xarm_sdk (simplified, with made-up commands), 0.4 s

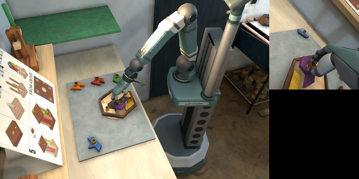R 457 218 116, -1 0 -100, 89 45 -1, 15, tips 15 31 124, 24 60 126, 6 61 125. Base. Camera 377 1042 1058, 0 -69 -72, -100 1 -1
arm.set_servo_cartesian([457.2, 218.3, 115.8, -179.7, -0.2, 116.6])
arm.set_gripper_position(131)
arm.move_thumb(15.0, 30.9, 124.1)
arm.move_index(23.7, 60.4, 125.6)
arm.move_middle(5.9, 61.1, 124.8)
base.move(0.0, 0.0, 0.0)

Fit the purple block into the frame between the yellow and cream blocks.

arm.set_servo_cartesian([456.4, 221.6, 108.2, -179.8, 1.9, 119.8])
arm.set_gripper_position(4)
arm.move_thumb(16.7, 43.0, 120.4)
arm.move_index(22.2, 52.3, 122.9)
arm.move_middle(5.8, 56.2, 123.0)
base.move(0.1, 0.0, 0.0)
